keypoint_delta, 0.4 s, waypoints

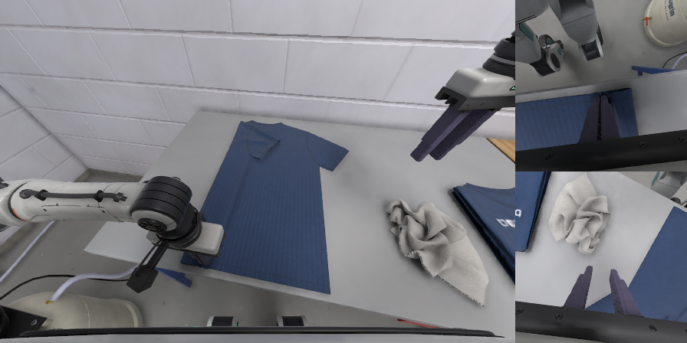R 380 258 285, 0 100 0, -99 0 -10, 35. L -133 467 127, -1 100 0, -99 -1 17, 2. Base. Head 0 48. Camera 1288, 0 74 67, 100 0 0

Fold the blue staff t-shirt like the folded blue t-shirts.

L508501499475500504525500495 B500500500
